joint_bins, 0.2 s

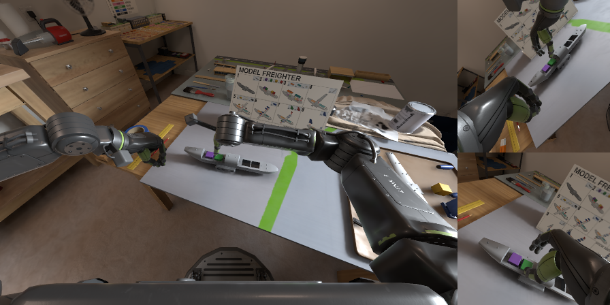R joints 75 17 -80 107 39 -91 101, 490 42 111, 6 26 -96, 98 -21 0, 38, tips 15 20 124, 23 72 125, 6 73 125, -10 40 66, -22 39 59. L joints 97 77 -96 132 76 -56 28, 395 223 141, 0 -1 -100, -84 54 -1, 0, tips 15 -41 124, 24 -49 125, 6 -50 125, -10 -41 61, -21 -40 55. Torso joints 276. Base. Head 0 49. Camera 99 2 534, 65 0 -76, 0 -100 0

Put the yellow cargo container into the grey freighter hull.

138 115 127 115 139 111 117 101 128 128 128 128 128 128 128 128 128 128 128 128 128 128 128 128 128 128 128 128 128 128 0 128 128 128 128 128 128 128 128 128 128 128 128 128 128 128 128 128 128 128 128 128
